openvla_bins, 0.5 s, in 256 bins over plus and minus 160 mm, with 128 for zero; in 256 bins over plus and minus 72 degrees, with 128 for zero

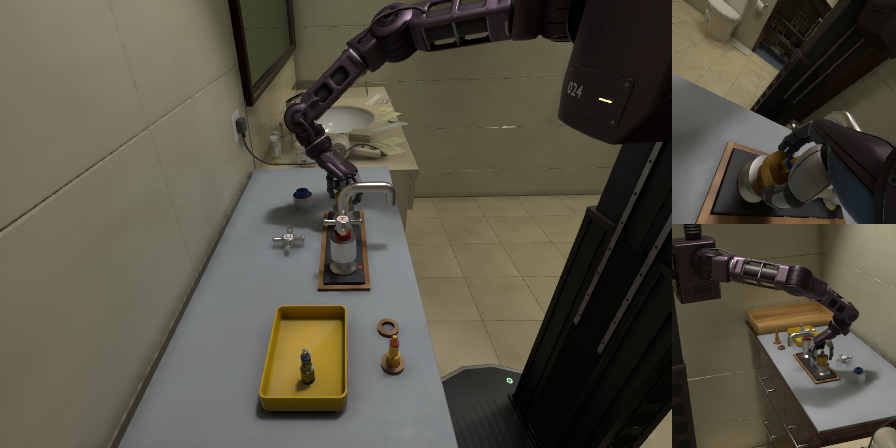R 19 -65 854, 3 85 53, 91 20 -37, 46, tips 12 10 105, 20 69 105, 5 69 105, -8 34 54, -18 34 49. Base. Camera 1321, -3 -84 -54

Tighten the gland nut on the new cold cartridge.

128 127 128 125 44 74 146 128 128 128 128 128 128 128 128 128 128 128 129 129 127 128 128 128 128
